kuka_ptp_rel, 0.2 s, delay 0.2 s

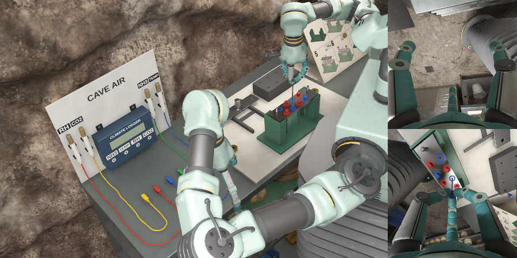R joints 86 63 -69 130 -129 132 -80, 363 -294 223, 0 0 -100, 17 -98 0, 6, tips 0 -11 146, 10 5 146, -9 5 146. L joints 122 64 -86 127 -109 135 -73, 324 300 346, 0 0 -100, 0 -100 0, 142, tips 0 82 147, 71 -41 147, -71 -41 147. Torso joints 427. Base. Camera -70 863 1159, 45 -59 -67, -86 -50 -14

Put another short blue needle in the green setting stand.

R: PTP_REL {A1 -1.68, A2 0.17, A3 -0.19, A4 0.44, A5 -0.65, A6 -1.47, A7 0.85}
R: GRIP(0.0)
